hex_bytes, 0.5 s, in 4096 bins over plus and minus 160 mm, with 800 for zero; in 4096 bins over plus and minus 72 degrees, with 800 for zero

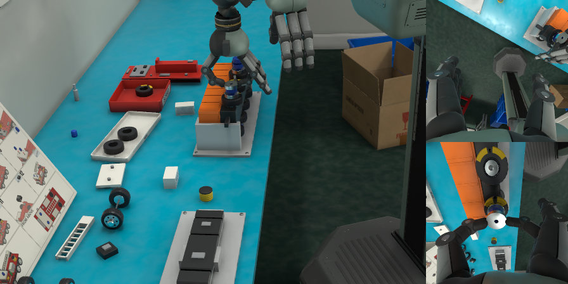R -1 649 1435, 0 100 0, 99 0 -15, 29, tips 0 -25 129, 23 78 145, 0 21 130, -23 88 140. L 112 490 1247, 0 100 0, -24 0 97, 126, tips 0 76 145, 23 -74 147, 0 -74 147, -23 -74 147. Base. Camera 808, -3 49 87, 100 7 0

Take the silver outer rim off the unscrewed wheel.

7FA7FC837800800800E488007E581980080080080082382B8007EE8017FF8077FE800800800000800800800800800800800800800800800800800800800
